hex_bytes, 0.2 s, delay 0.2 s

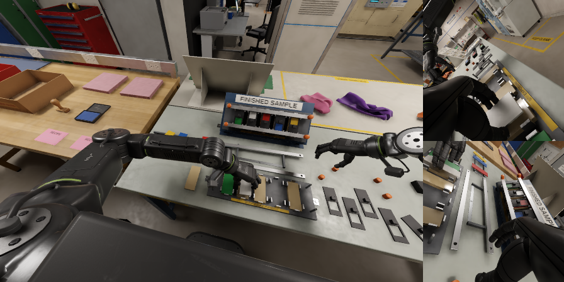R 415 445 259, 0 100 0, -73 0 68, 49, tips 12 8 105, 20 70 105, 5 70 105, -8 33 55, -18 33 50. L 124 503 193, 18 98 -1, -96 17 22, 35, tips 12 -15 104, 20 -63 105, 5 -63 105, -9 -36 47, -18 -35 42. Base. Camera 1427, 0 79 62, 100 0 0

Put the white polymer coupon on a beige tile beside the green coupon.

80080080080080080063680080080080080080080080080080080080080080080080E7FF82081A7F6808BF2800800800800800800800800800800800800800800800800800800
